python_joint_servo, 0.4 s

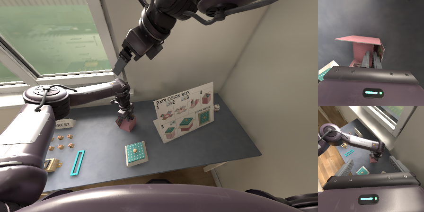R joints 167 14 -138 108 2 33 -30, 458 94 529, 28 62 -73, 91 -41 0, 110. L joints 84 26 -113 63 -70 7 16, 552 220 46, -9 4 -100, 92 -39 -9, 10. Torso joints 839. Base. Head 0 50. Camera 133 1 695, 64 0 -77, 0 -100 0
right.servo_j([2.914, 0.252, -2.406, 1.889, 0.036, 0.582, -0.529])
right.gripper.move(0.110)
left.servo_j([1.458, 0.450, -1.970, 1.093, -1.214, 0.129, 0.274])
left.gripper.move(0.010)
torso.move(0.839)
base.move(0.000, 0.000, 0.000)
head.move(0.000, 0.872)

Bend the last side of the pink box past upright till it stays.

right.servo_j([2.842, 0.402, -2.390, 1.964, -0.149, 0.542, -0.683])
right.gripper.move(0.104)
left.servo_j([1.515, 0.584, -1.939, 1.308, -1.234, 0.073, 0.337])
left.gripper.move(0.007)
